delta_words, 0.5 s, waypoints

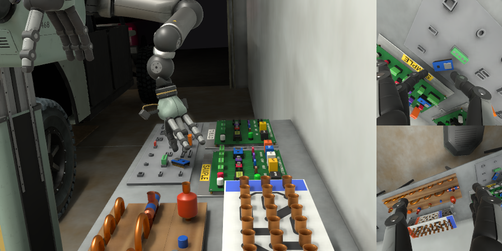R -252 75 787, 0 100 0, 37 0 93, 126, tips 0 -75 145, 23 74 147, 0 74 147, -23 74 147. L -48 383 1146, 17 97 -17, -46 23 86, 45, tips 0 32 145, 23 -101 131, 0 -31 147, -23 -103 129. Base. Camera 448, -2 27 96, 100 6 0

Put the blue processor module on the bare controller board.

R right 0t500500500i500500500m500500500r500500500 L right 1 down 3 tipaway 12 cw 53 tipleft 1 open 1t500500500i500498498m500500500 B500500500
